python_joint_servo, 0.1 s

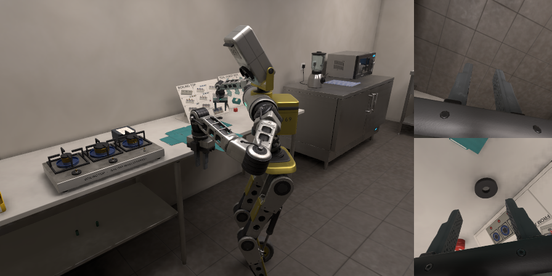R joints 89 104 -100 66 -103 70 -119, 199 -779 84, -3 -34 -94, 100 -9 0, 62. L joints 54 72 -40 128 91 -108 102, 331 300 163, 0 0 -100, -77 63 0, 30. Torso joints 436. Base. Camera 300 1345 702, 0 -93 -37, -100 1 -3
right.servo_j([1.557, 1.819, -1.744, 1.150, -1.795, 1.222, -2.082])
right.gripper.move(0.062)
left.servo_j([0.945, 1.253, -0.704, 2.226, 1.583, -1.892, 1.780])
left.gripper.move(0.030)
torso.move(0.436)
base.move(0.000, 0.000, 0.000)

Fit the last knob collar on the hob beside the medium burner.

right.servo_j([1.522, 1.749, -1.825, 1.067, -1.799, 1.126, -1.974])
